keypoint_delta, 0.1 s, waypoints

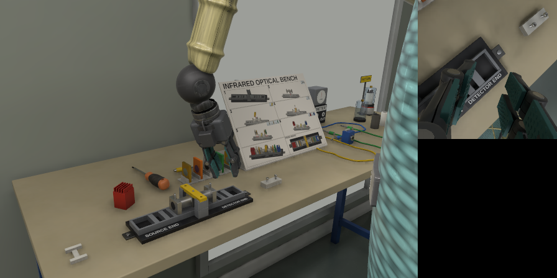R 43 330 772, 31 93 19, 91 -23 -34, 40. Camera 433, 0 32 95, 100 0 0

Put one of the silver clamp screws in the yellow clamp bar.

R525499515505500479476507505
